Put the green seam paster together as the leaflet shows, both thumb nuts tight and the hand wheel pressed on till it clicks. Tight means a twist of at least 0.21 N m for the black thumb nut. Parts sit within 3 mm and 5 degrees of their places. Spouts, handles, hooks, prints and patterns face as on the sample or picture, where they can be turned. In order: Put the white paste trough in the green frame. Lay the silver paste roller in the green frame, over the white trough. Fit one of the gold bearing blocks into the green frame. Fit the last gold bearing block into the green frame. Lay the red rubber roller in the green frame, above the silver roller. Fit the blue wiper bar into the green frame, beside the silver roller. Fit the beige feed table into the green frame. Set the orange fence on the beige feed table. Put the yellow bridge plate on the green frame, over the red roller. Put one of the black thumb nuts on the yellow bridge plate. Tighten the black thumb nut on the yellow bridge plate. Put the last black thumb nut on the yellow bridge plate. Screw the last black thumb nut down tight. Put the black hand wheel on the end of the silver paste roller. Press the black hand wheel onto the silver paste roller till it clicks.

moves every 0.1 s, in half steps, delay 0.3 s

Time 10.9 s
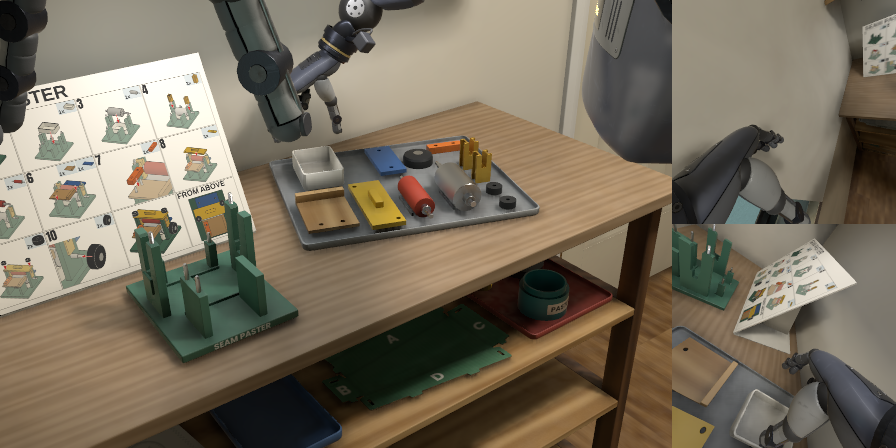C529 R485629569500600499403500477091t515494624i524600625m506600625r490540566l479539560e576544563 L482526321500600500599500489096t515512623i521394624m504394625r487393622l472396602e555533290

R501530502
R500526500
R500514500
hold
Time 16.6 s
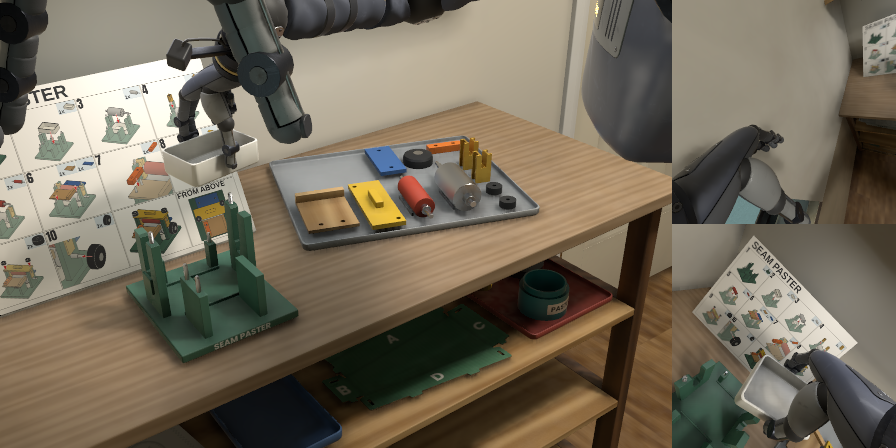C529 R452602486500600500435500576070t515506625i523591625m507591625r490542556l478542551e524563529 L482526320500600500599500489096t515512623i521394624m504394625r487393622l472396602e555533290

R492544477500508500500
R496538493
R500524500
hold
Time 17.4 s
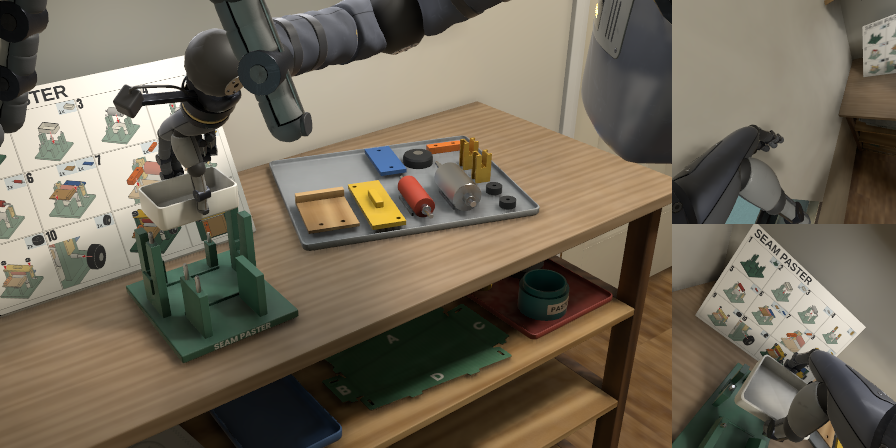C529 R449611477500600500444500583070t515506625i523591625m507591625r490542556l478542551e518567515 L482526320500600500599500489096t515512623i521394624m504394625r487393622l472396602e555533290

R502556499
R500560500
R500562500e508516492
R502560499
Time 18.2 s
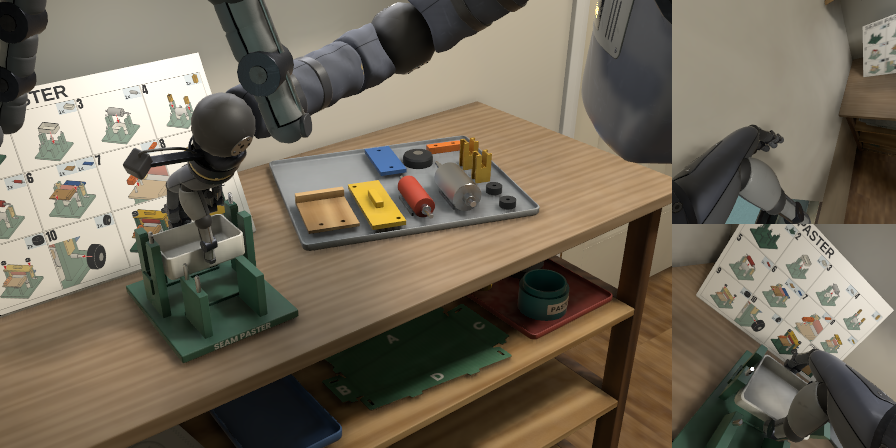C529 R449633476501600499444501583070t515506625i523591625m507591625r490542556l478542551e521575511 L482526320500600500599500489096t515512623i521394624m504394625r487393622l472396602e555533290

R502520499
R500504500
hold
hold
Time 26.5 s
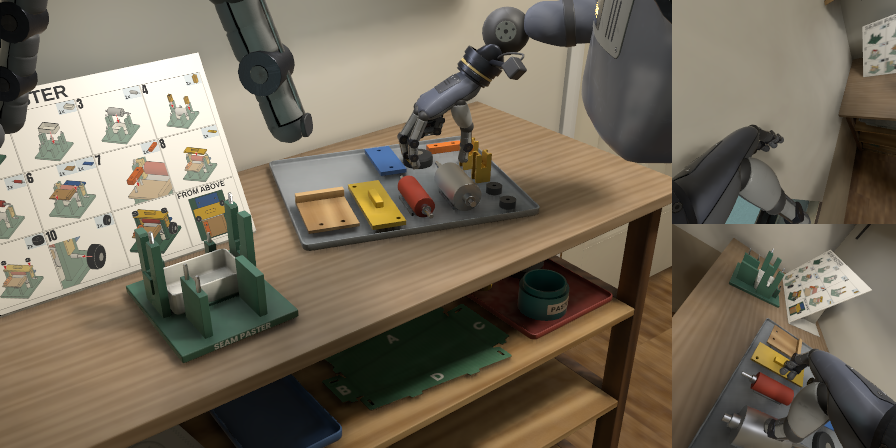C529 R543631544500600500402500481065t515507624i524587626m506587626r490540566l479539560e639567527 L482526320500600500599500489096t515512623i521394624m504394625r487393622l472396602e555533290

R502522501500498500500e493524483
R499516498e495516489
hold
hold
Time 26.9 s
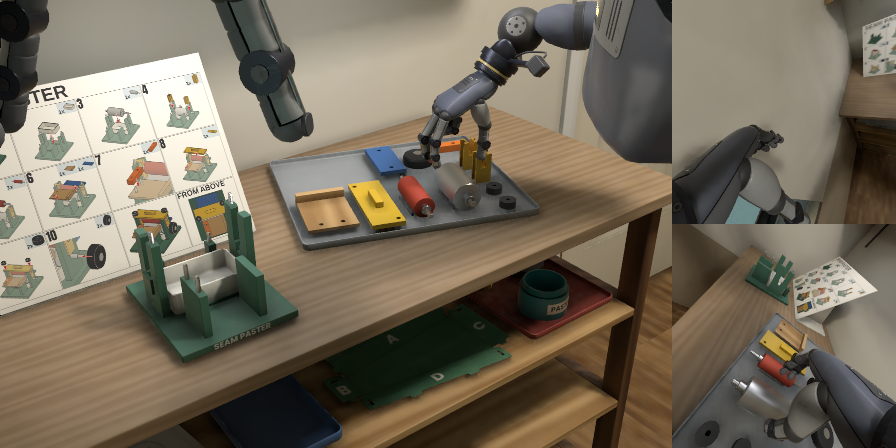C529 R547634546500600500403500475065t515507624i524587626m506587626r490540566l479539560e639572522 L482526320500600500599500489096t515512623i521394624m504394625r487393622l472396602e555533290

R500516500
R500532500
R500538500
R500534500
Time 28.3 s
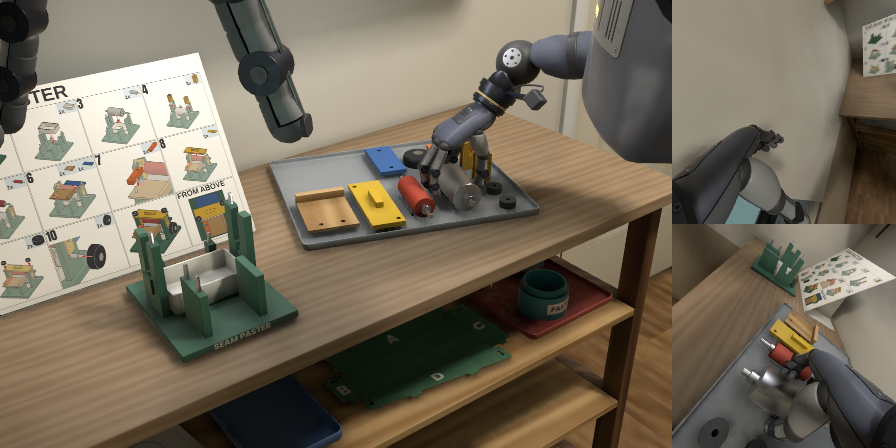C529 R546646546500600500403500475065t515507624i524587626m506587626r490540566l479539560e636577520 L482526320500600500599500489096t515512623i521394624m504394625r487393622l472396602e555533290

Rt500504500i500495500m500495500
Rt499504500m500495500
Rt499504500i500495500m500494500
Rt500499500i500495500m500494500
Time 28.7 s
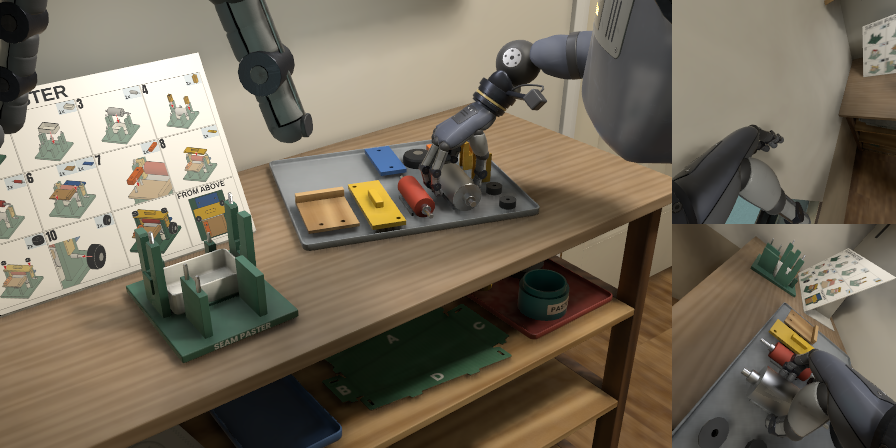C529 R546646546500600500403500475052t516514624i524580626m506579626r490540566l479539560e636577520 L482526320500600500599500489096t515512623i521394624m504394625r487393622l472396602e555533290

Ri500494500m500499500
Rt500507499i500497499m500497498l500500499
Rt501523496i499493498m500492497r500500498l500500498
Rt503536491i499487497m500485495r500500497l501500497
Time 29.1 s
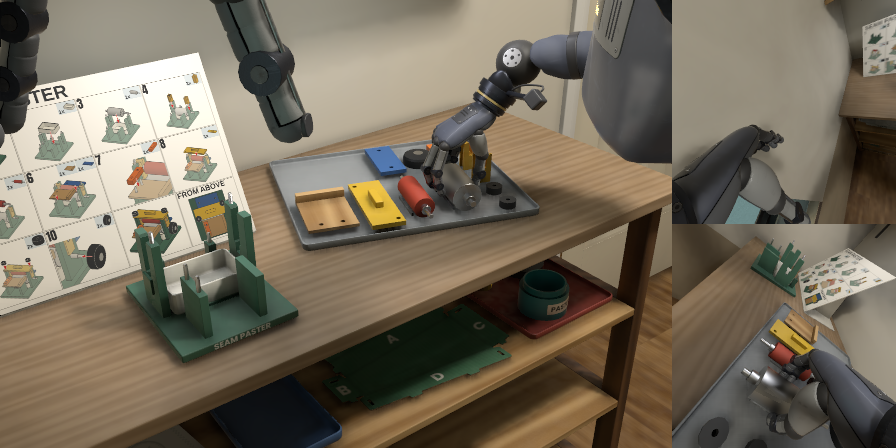C529 R546646546500600500403500475048t515513625i524575626m506575626r490540566l479539560e636577520 L482526320500600500599500489096t515512623i521394624m504394625r487393622l472396602e555533290

R497484497t503537490i498484497m500483495r500500497
R490456494500502500500t503536489i498482496m499481494r500500497l501501497
R472436483500510500500r500500497
R449432464500518500500r500500497l500500498
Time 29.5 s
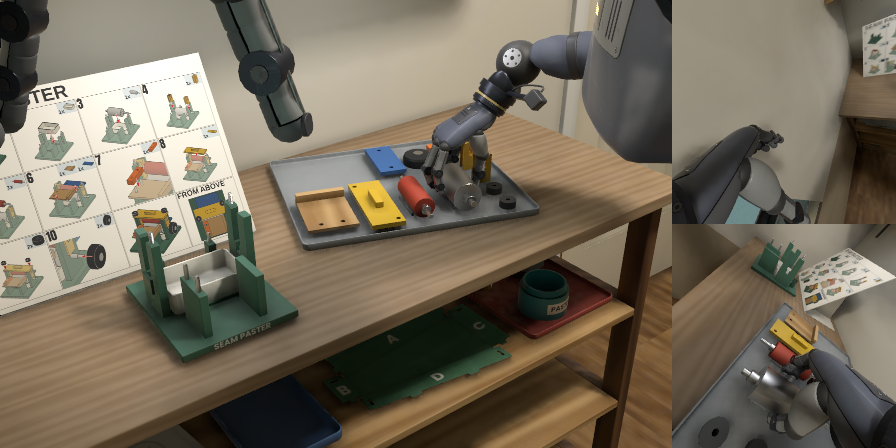C529 R546645546500600500403500475044t515517624i524575625m506575625r490540563l479539557e637576520 L482526321500600500599500489096t515512623i521394624m504394625r487393622l472396602e555533290

R430440449500524500500i499482496m500481494r500500497l500500498e475532492
R418454442500528500500
R413464441500532500500r500501497l500501498
R413464441500532500500
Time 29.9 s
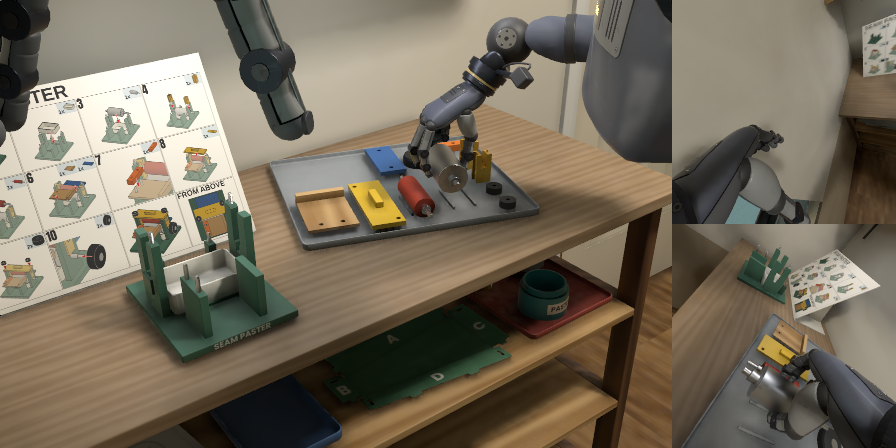C529 R534631537500600500401500490044t515517624i523575625m506575625r490540560l479540554e635578520 L482526321500600500599500489096t515512623i521394624m504394625r487393622l472396602e555533290

R415464440500530500500e415572469
R415464440501530502500r499501499l500501498e403570464
R415464440501532502500
R415464440500532500500
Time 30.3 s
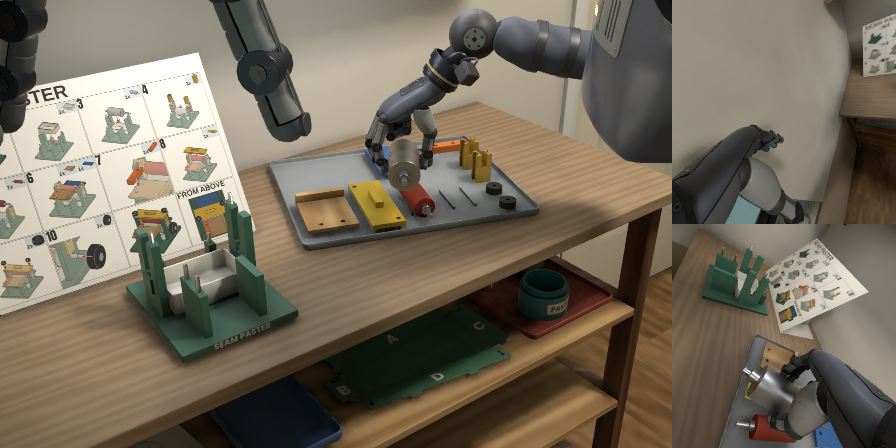C529 R518625526501600500400501510044t515517624i524575625m506575625r490541557l479541553e619593515 L482526321500600500599500489096t515512623i521394624m504394625r487393622l472396602e555533290

R415464440500530500500t502535489r500501499
R415464440500530500500
R415464440500530500500e378518463
R415462440501530502500e380502479
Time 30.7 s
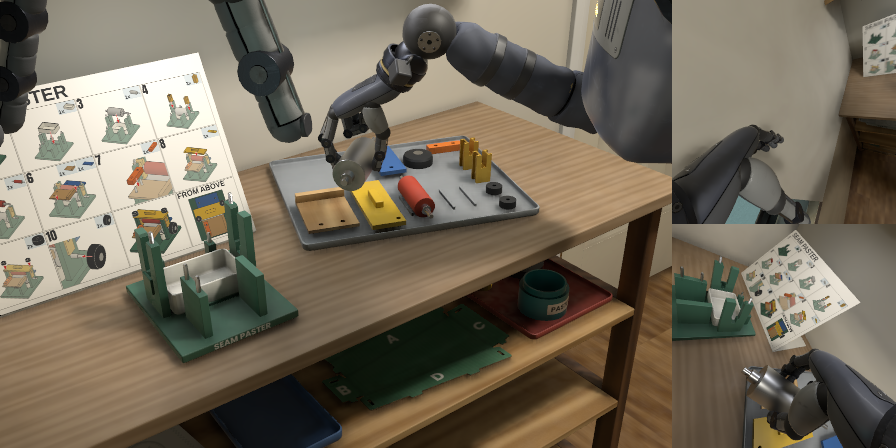C529 R499618513500600500406500533044t515517624i524575625m506575625r490542557l478541551e595605507 L482526321500600500599500489096t515512623i521394624m504394625r487393622l472396602e555533290

R415464440501530502500e381488497
R415464440500530500500e378474508
R416464442500530500500e377464507
R416462442500530500500e379456496
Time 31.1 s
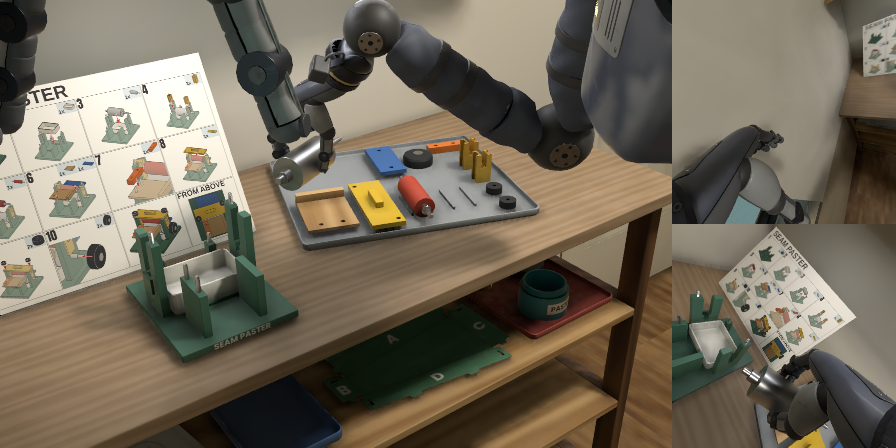C529 R481611499500600500416500554044t515517624i524575625m506575625r490542556l478541551e568606501 L482526320500600500599500489096t515512623i521394624m504394625r487393622l472396602e555533290

R416464442498530501500e389456466
R418468442499530502500e403456440
R428486447501526502500e427464437
R443512460501520502500e455476448
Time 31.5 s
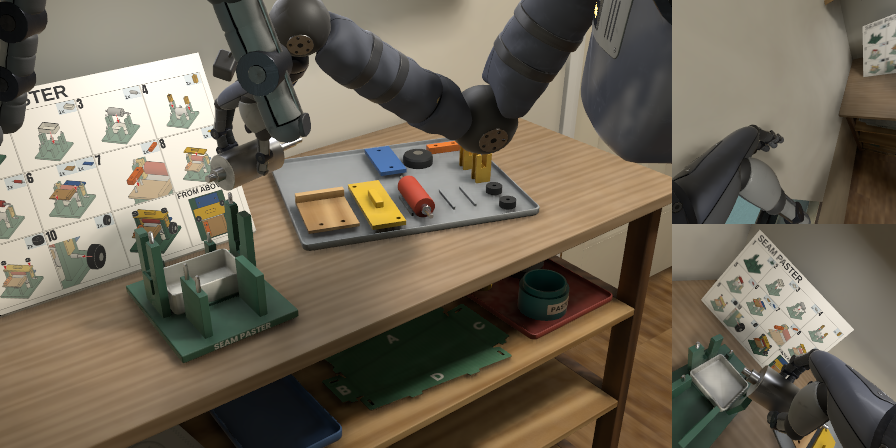C529 R462605487500600500431500572044t515517624i524575625m506575625r490542556l478541551e542597499 L482526321500600500599500489096t515512623i521394624m504394625r487393622l472396602e555533290

R464542475500514500500e484492465
R484564488e508506483
R495564497499502502500e517514495
R502548501
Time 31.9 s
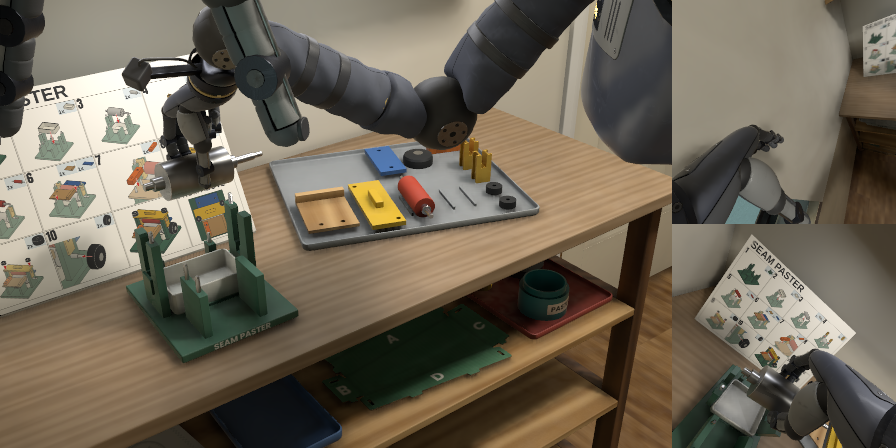C529 R449608477500600500443500582044t515517624i524575625m506575625r490542556l478541551e531592487 L481526320500600500599500489096t515512623i521394624m504394625r487393622l472396602e555533290

R502526501
R502508499
hold
hold
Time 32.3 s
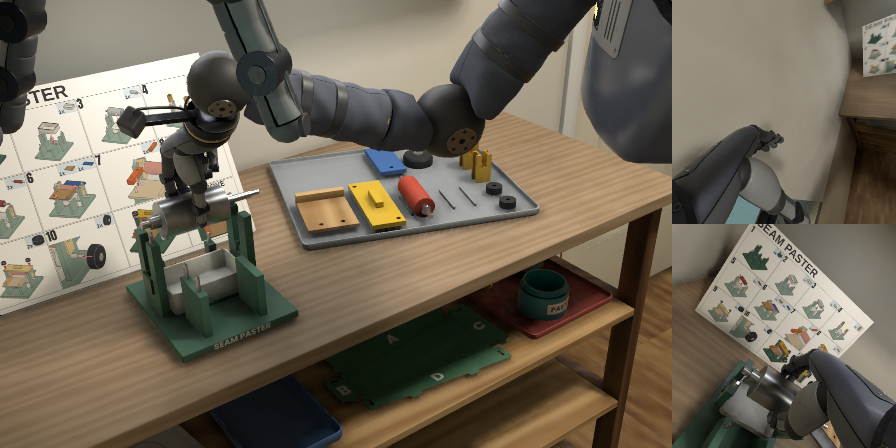C529 R449619477500600500444500583044t515517624i524575625m506575625r490542556l478541551e535594486 L482526321500600500599500489096t515512623i521394624m504394625r487393622l472396602e555533290

hold
hold
hold
R502494501
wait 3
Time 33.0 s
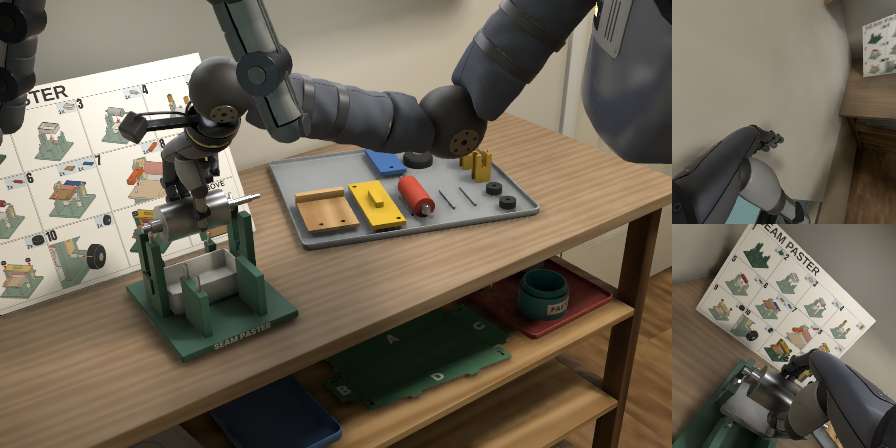C529 R449619477499600500444500583044t515517624i524575625m506575625r490542556l478541551e535594486 L482526320500600500599500489096t515512623i521394624m504394625r487393622l472396602e555533290

R501516502
R501536502500498500500
R501548502
R500546500
R502540499
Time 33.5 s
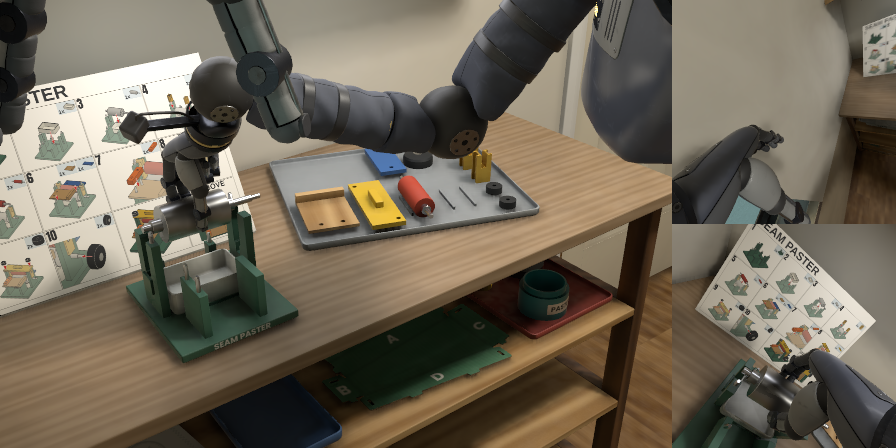C529 R449623477500600500443500582044t515517624i524575625m506575625r490542556l478541551e536595487 L482526320500600500599500489096t515512623i521394624m504394625r487393622l472396602e555533290

R502528499500500500500
R502514499
hold
hold
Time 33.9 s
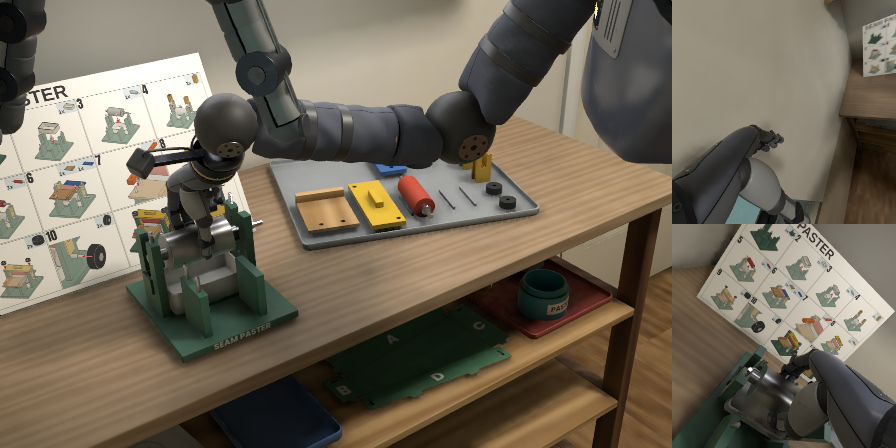C529 R449633477500600500443500582044t515517624i524575625m506575625r490542556l478541551e538596486 L482526321500600500599500489096t515512623i521394624m504394625r487393622l472396602e555533290

hold
R500498500
R500502500
R502504499
R502504499
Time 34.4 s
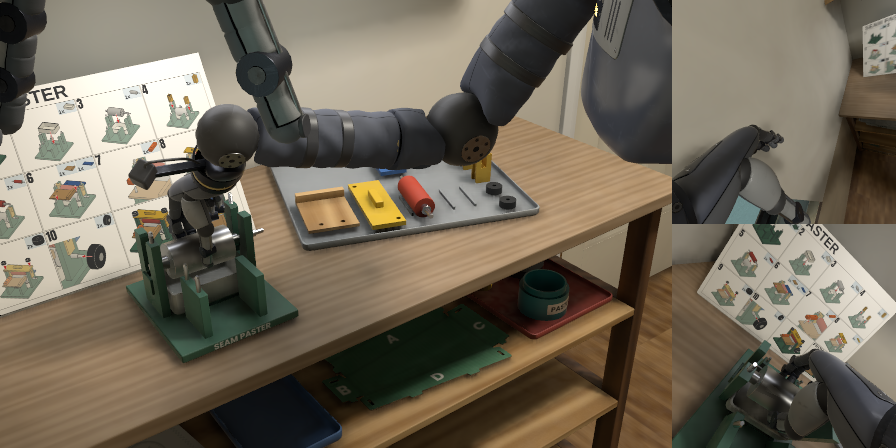C529 R449633477500600500443500582044t515517624i524575625m506575625r490542556l478541551e538597486 L482526321500600500599500489096t515512623i521394624m504394625r487393622l472396602e555533290

R500502500
R500502500
R502502499
R502504499
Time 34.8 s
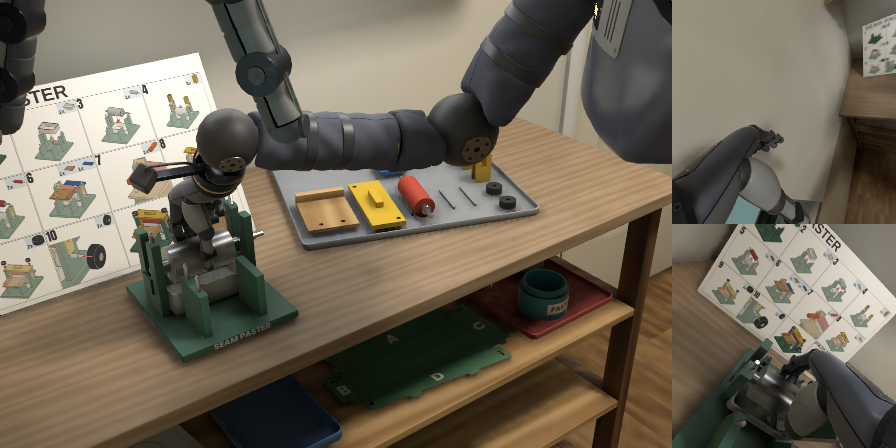C529 R449635477500600500443500582044t515517624i524575625m506575625r490542556l478541551e539597486 L482526320500600500599500489096t515512623i521394624m504394625r487393622l472396602e555533290

R502504499
R502504499
R502504499
R500502500
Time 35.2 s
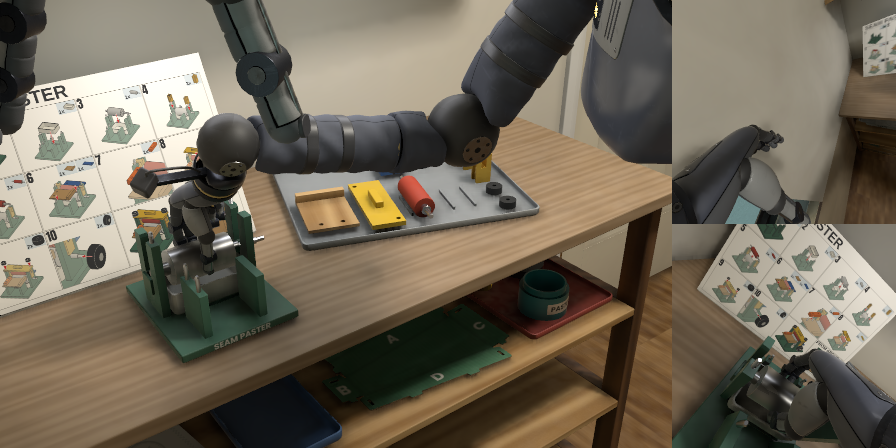C529 R449637477500600500443500582044t515517624i524575625m506575625r490542556l478541551e539597486 L482526321500600500599500489096t515512623i521394624m504394625r487393622l472396602e555533290

R500500500
hold
R502498499
hold
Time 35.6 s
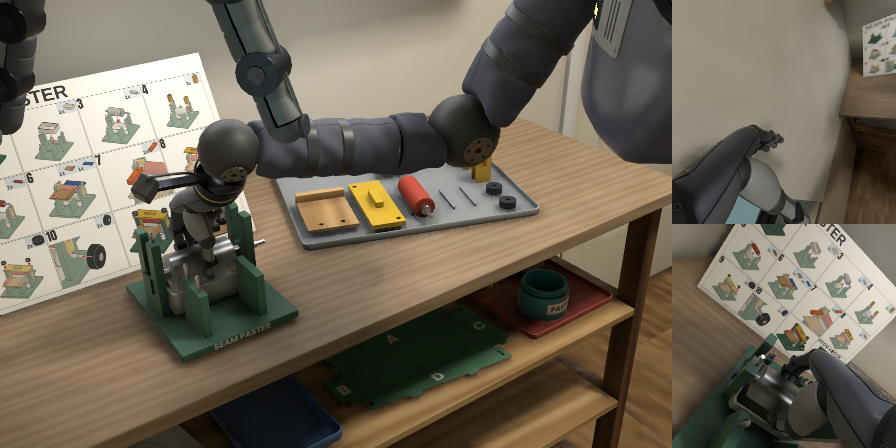C529 R449638477500600500443500582044t515517624i524575625m506575625r490542556l478541551e539597485 L482526321500600500599500489096t515512623i521394624m504394625r487393622l472396602e555533290

hold
R502500499t501519497i499491499m500490498
Rt499500500i500499500m500499500
Rt500498500i500501500m500501500
Rt500498500i500503500m500503500
Rt500497500i500503500m500503500
Rt500492500i500508500m500507500r500499502l500499501
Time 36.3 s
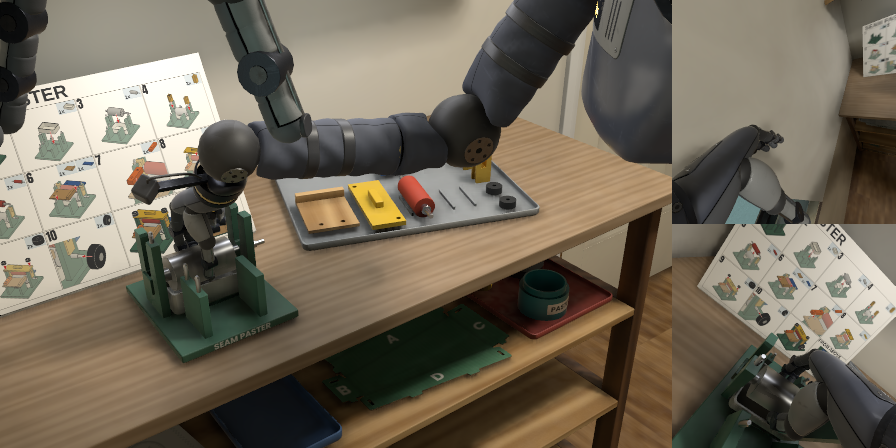C529 R449638477500600500443500582047t515515624i524577626m506577626r490542556l478541551e539597485 L482526320500600500599500489096t515512623i521394624m504394625r487393622l472396602e555533290

Rt500495500i500506500m500505500r500497503l501498505
Rt500498500i500502500r500499506l501498505
Rr500499504l501498504
Rr500500503l500500504
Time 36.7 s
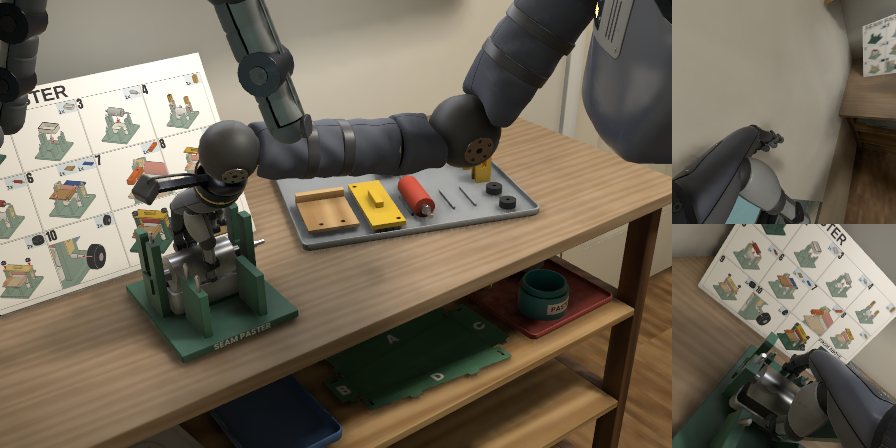C529 R449638477500600500443500582060t515509624i524584626m506583626r490540559l479540554e539597485 L482526320500600500599500489096t515512623i521394624m504394625r487393622l472396602e555533290

R500488500t500501500m500500499r500500502
R500468500r500500502l500500503
R499448502r500500502e488492509
R501434502r500500502
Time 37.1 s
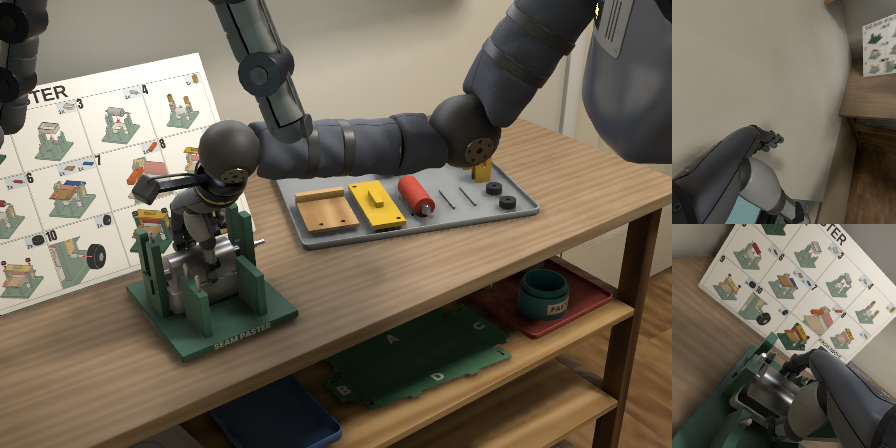C529 R449637477500600500443500582058t515510624i524583626m506583626r490540563l478539558e539597485 L482526320500600500599500489096t515512623i521394624m504394625r487393622l472396602e555533290

R500430500r500500502
R500438500
R500452500
R500468500
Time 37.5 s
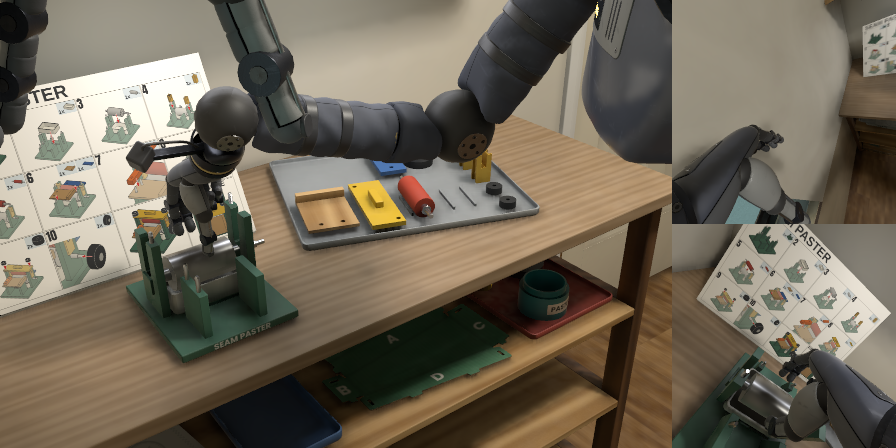C529 R449622477499600500443500582058t515510624i524583626m506583625r490540565l479539560e536595487 L482526320500600500599500489096t515512623i521394624m504394625r487393622l472396602e555533290

R500480500
hold
hold
hold
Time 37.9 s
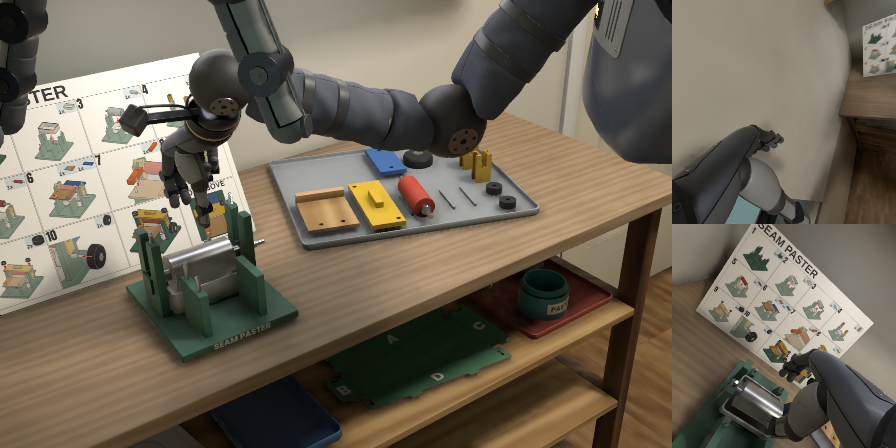C529 R449616477500600500443500582058t515510624i524583626m506583625r490540566l479539560e534594487 L482526320500600500599500489096t515512623i521394624m504394625r487393622l472396602e555533290

hold
hold
R498502501
hold
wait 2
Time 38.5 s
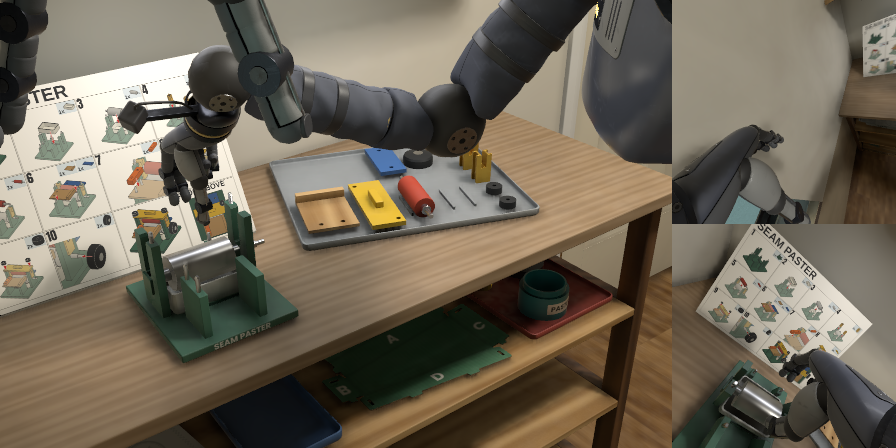C529 R449616477500600500443500582058t515510624i524583626m506583625r490540566l479539560e534594486 L482526320500600500599500489096t515512623i521394624m504394625r487393622l472396602e555533290

R504476507t500508500i500492500m500492501
R511454516500502500500t500512500i500488500m500488501
R524458535500504500500t500511500i500488500m500488500
R538476554500504500500t500504500i500494500m500494500
R551496571500506500500t500503500i500497500m500497500e539518552
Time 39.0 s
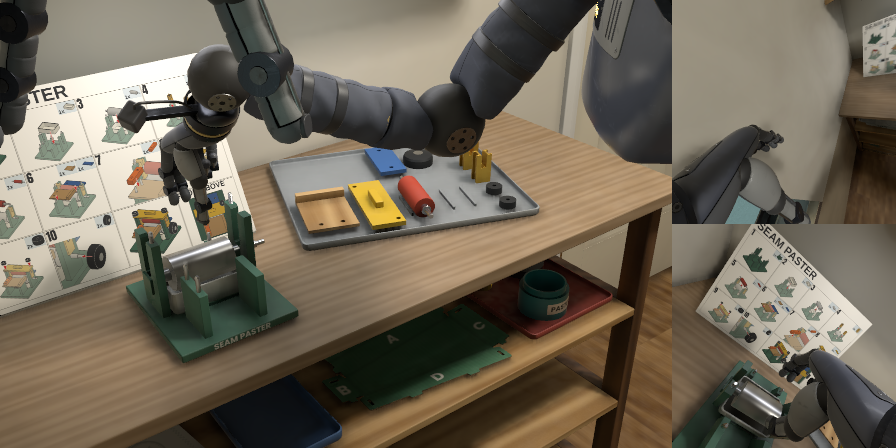C529 R449612479500600500444500583045t515516625i524576626m506576626r490540566l479539560e533593487 L482526320500600500599500489096t515512623i521394624m504394625r487393622l472396602e555533290

R558512582500506500500t499500500m500499500e551520559
R559518586500506500500t500510498i499494499m500494498r500500499l500500499e558522555
R560518583499506498500t500503500i500500499m500500499r500501500l501500500e559518550
R563516578501508498500t500501500i500501500m500501500e563516549
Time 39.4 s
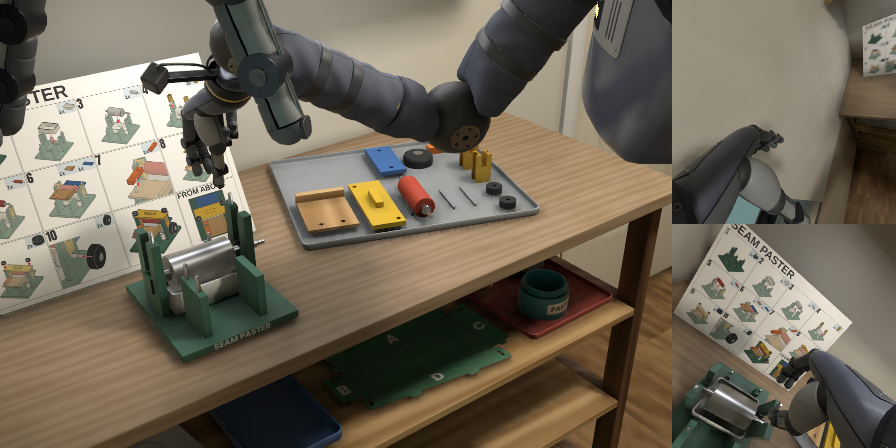C529 R458609491499600500447500585033t515522625i524570626m506570626r490540566l479539560e542597498 L482526320500600500599500489096t515512623i521394624m504394625r487393622l472396602e555533290

R564518576502508499500r500500501
R568518575500508500500
R572518574500508500500
R573518571500508500500
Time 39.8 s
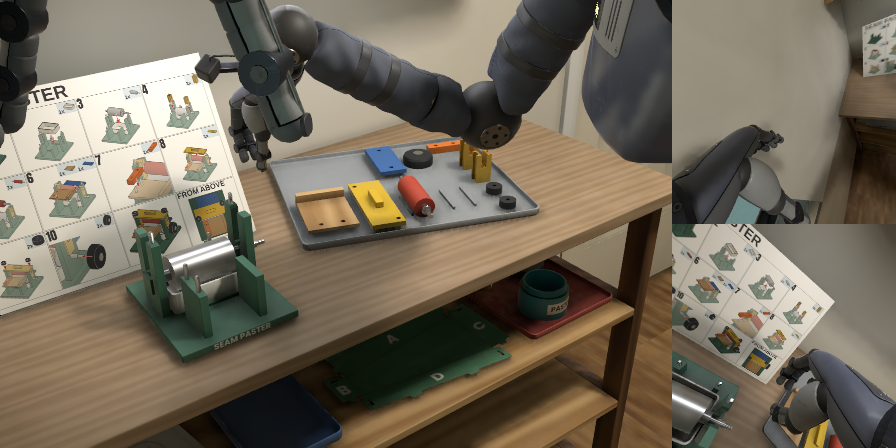C529 R473614511500600500452500588029t515525624i524569625m506569625r490540566l479539560e556600508 L482526320500600500599500489096t515512623i521394624m504394625r487393622l472396602e555533290

R575518569500508500500
R578518566499506498500
R579518563501506498500e589488530
R583518560502508499500e592484525
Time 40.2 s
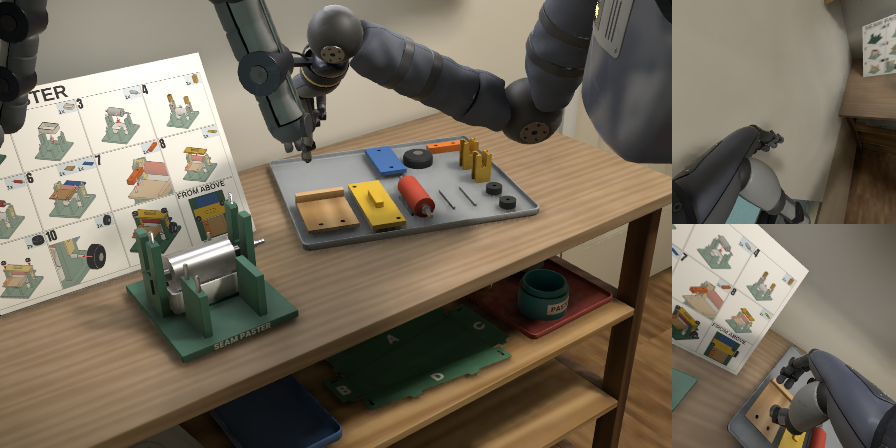C529 R487617525499600500456500590030t515524624i524569626m506569625r490540566l479539560e573602516 L482526321500600500599500489096t515512623i521394624m504394625r487393622l472396602e555533290

R584518556500508500500
R585518553500508500500
R587518553500508500500
R590518550500508500500
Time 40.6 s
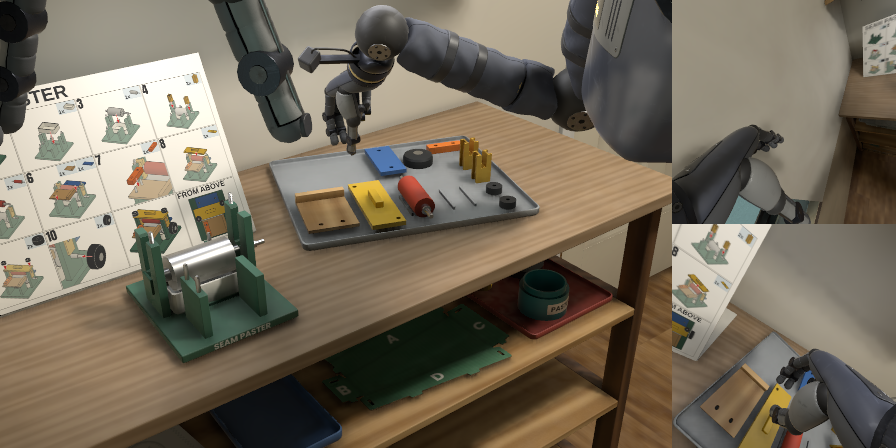C529 R507622540500600500462500592030t515524624i524569626m506569625r490540566l479539560e594599521 L482526321500600500599500489096t515512623i521394624m504394625r487393622l472396602e555533290

R591518546500508500500
R592518541502508499500e589466484
R594518539502508499500
R595518536500506500500
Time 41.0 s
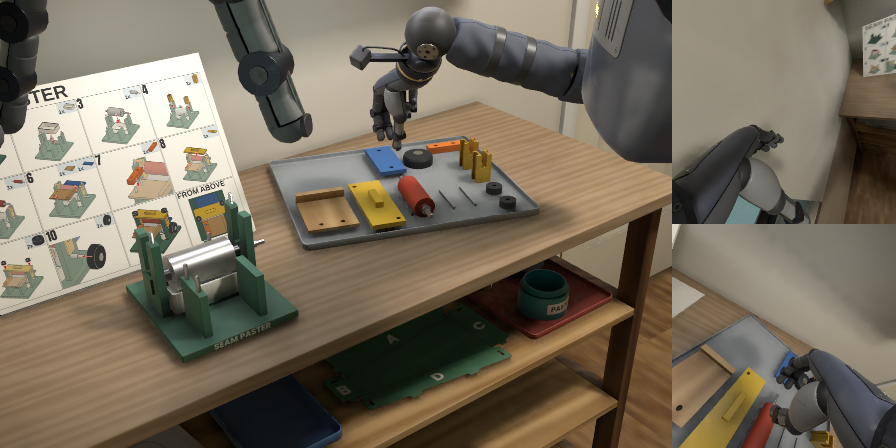C529 R526625551499600499467500594030t515524624i524569626m506569625r490540566l479539560e614594519 L482526320500600500599500489096t515512623i521394624m504394625r487393622l472396602e555533290

R594518534499506498500
R586516533501506498500
R572514528502506499500e550466472
R553510519500506500500
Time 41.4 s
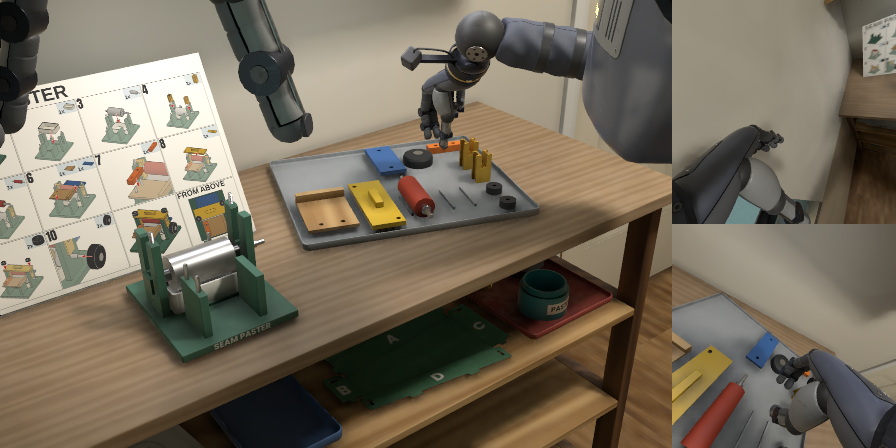C529 R547629559500600500472500596030t515524624i524569626m506569625r490540566l479539560e632585513 L482526320500600500599500489096t515512623i521394624m504394625r487393622l472396602e555533290

R534508511
R516516506
R505522503
R498516501
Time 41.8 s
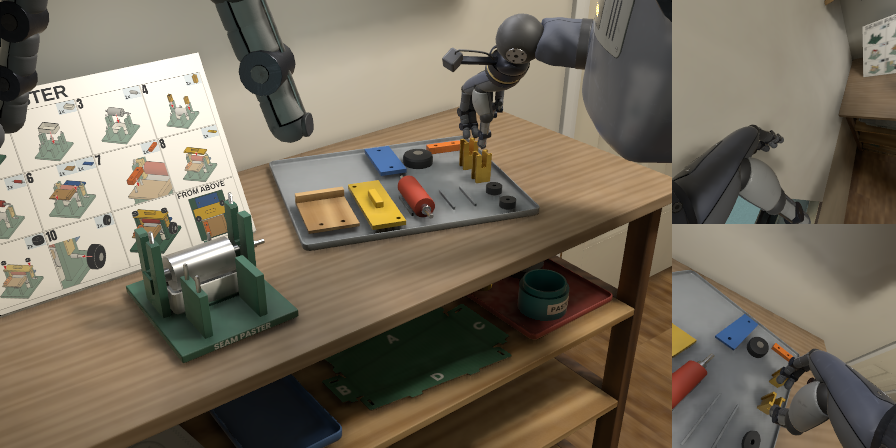C529 R559632564500600500475500597030t515524624i524569626m506569625r490540566l479539560e640580508 L482526320500600500599500489096t515512623i521394624m504394625r487393622l472396602e555533290

hold
hold
hold
hold
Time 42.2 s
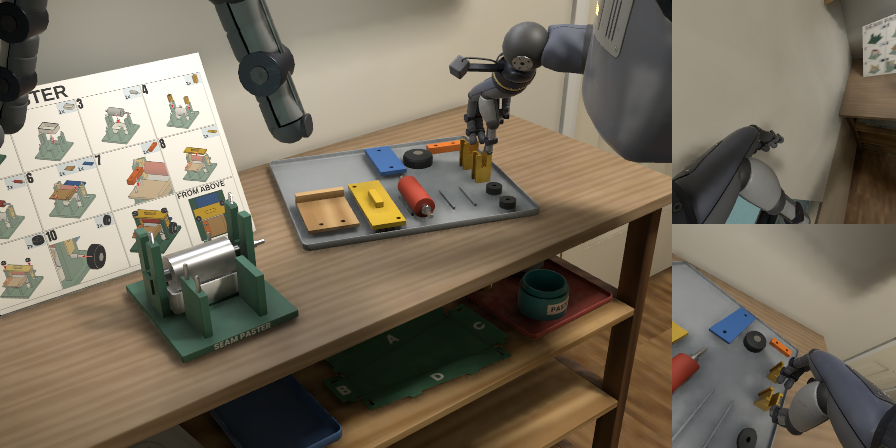C529 R560635564500600500475500597030t515524624i524569626m506569625r490540566l479539560e640580507 L482526320500600500599500489096t515512623i521394624m504394625r487393622l472396602e555533290

R500504500
R500508500
R502510499
R502510499
R500512500
R498512501
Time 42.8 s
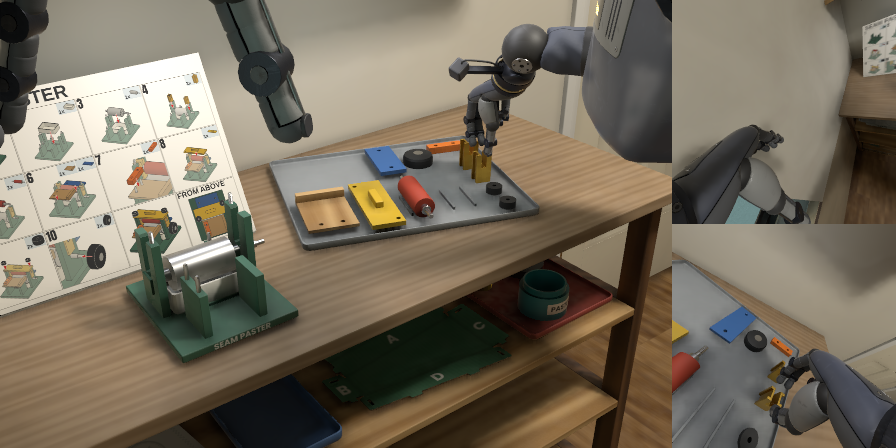C529 R560636564500600500475500597030t515524624i524569626m506569625r490540566l479539560e640581507 L482526320500600500599500489096t515512623i521394624m504394625r487393622l472396602e555533290

R500510500
R500510500
R500512500
R500512500
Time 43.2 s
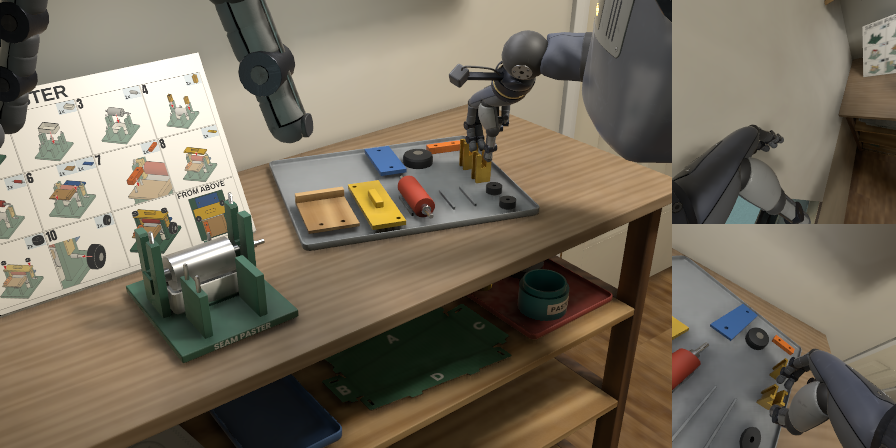C529 R560638564500600500475500597030t515524624i524569626m506569625r490540566l479539560e639582506 L482526320500600500599500489096t515512623i521394624m504394625r487393622l472396602e555533290

R500510500
R500506500
hold
hold
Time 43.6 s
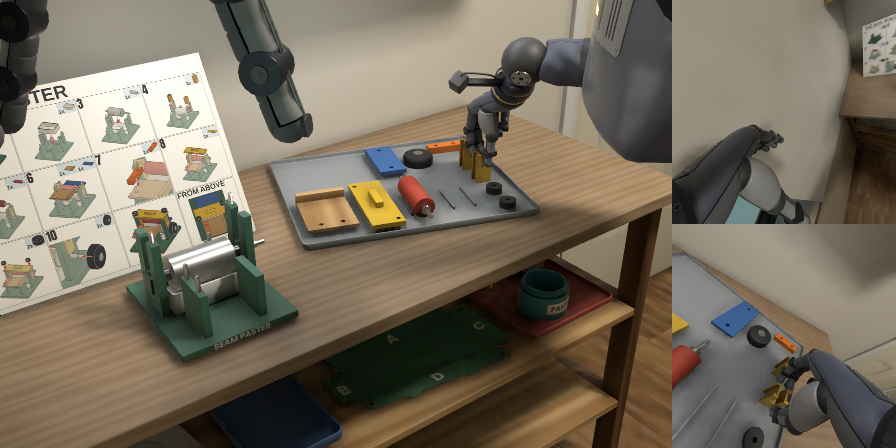C529 R560641564500600500475500597030t515524624i524569626m506569625r490540566l479539560e639582505 L482526320500600500599500489096t515512623i521394624m504394625r487393622l472396602e555533290

Rt500504500i500496500m500497500
Rt500505500i500494500m500495500
Rt500505500
Rt500505500i500494500m500495500
Rt500504500i500494500m500495500
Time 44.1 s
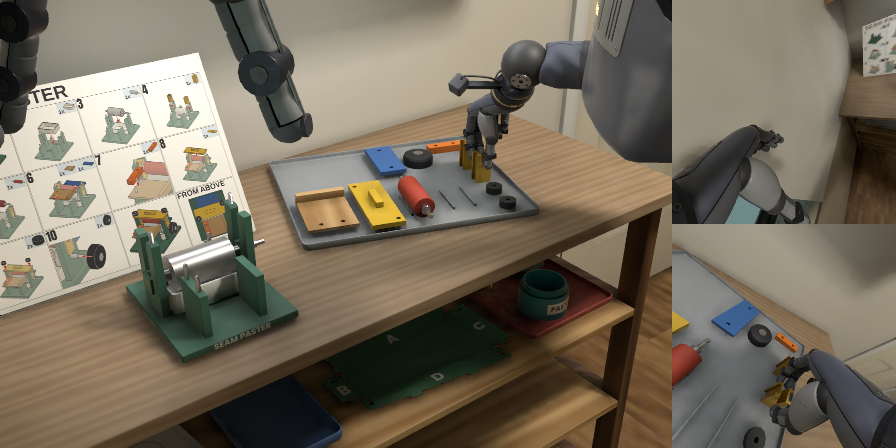C529 R560641564500600500475500597024t515527624i524566626m506567625r490540566l479539560e639583505 L482526320500600500599500489096t515512623i521394624m504394625r487393622l472396602e555533290

Rt500504500i500499500m500495500
Rt501503499i500497499m500499499
Rt501511497i499495498m500497498r500500498l500501498
Rt502516495i499491497m500494497r500500497l500500497
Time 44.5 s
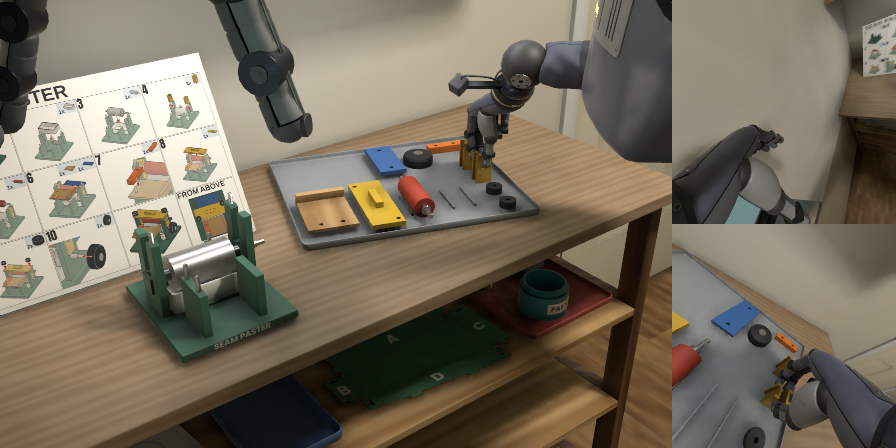C529 R560641564500600500475500597018t515530625i524562626m506562626r490540566l479539560e639583505 L482526320500600500599500489096t515512623i521394624m504394625r487393622l472396602e555533290

Rt502517494m500493497r500500497
R498498501t502517494i498490497m499492497r500500497l500500497
R490488492500494500500r500500497
R477476484500488500500t502516495r500500497l501501498e505488517
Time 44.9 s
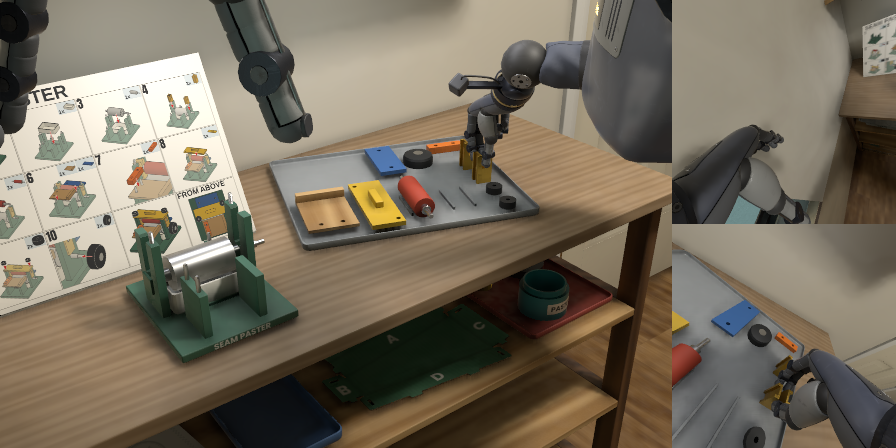C529 R560641564500600500475500597015t515532624i524562626m506562625r490540564l479539557e639583505 L482526321500600500599500489096t515512623i521394624m504394625r487393622l472396602e555533290

R462470469500478500500m500492497r500500497l501501498e503486526
R447468458500470500500
R439468452500466500500r500501497l500500498
R434470450500464500500
